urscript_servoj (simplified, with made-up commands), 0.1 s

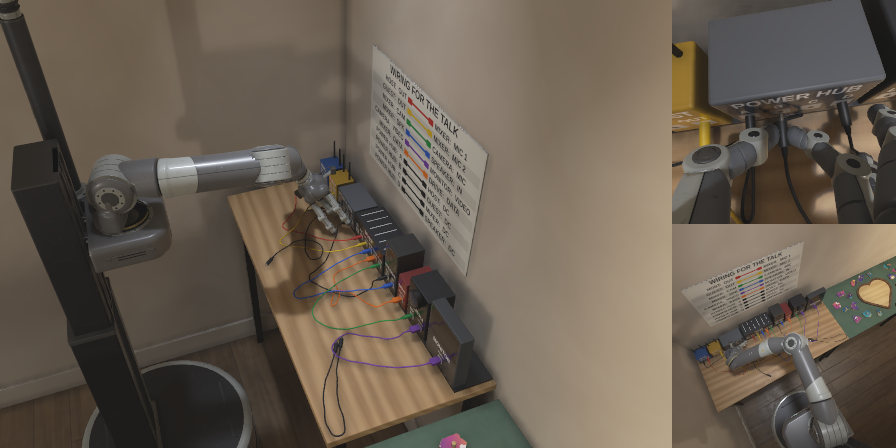R joints 14 87 57 91 69 -67 38, 730 240 55, 58 -3 -82, -17 -98 -9, 5, tips 0 -16 176, 30 96 176, 0 12 177, -30 95 176. Torso joints 924. Base. Camera 155 -1349 1382, 26 72 -64, 94 -35 -1
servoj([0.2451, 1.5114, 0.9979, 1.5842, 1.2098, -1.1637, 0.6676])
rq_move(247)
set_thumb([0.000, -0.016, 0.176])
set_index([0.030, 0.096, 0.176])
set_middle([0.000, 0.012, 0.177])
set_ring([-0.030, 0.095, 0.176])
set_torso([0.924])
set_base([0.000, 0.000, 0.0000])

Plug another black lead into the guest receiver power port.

servoj([0.2459, 1.5071, 0.9994, 1.5860, 1.2148, -1.1640, 0.6655])
rq_move(255)
set_thumb([0.000, 0.011, 0.162])
set_index([0.030, 0.095, 0.176])
set_middle([0.000, -0.026, 0.154])
set_ring([-0.030, 0.094, 0.176])
set_base([0.000, 0.000, -0.0001])
